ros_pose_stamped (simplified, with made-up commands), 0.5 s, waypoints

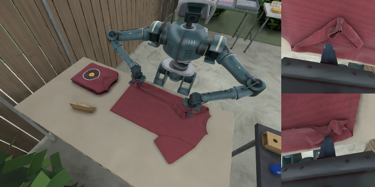R 254 -232 837, -35 1 -94, 0 -100 -1, 0. L 332 212 861, -35 0 -94, 0 -100 0, 0. Base. Camera 978 138 1661, -57 -29 -77, -47 88 2
right_pose: {position: {x: 0.2541, y: -0.2316, z: 0.8373}, orientation: {x: -0.984, y: 0.002, z: 0.179, w: 0.003}}
right_gripper: {position: 0.0000}
left_pose: {position: {x: 0.3319, y: 0.2116, z: 0.8606}, orientation: {x: -0.984, y: 0.001, z: 0.179, w: 0.000}}
left_gripper: {position: 0.0000}
base: {forward: 0.0000, left: 0.0000, turn_left: 0.000}

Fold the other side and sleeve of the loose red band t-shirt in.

right_pose: {position: {x: 0.3531, y: -0.3026, z: 0.8340}, orientation: {x: -0.996, y: 0.001, z: 0.092, w: 0.003}}
left_pose: {position: {x: 0.4610, y: 0.2049, z: 0.8250}, orientation: {x: -0.995, y: 0.000, z: 0.098, w: 0.003}}
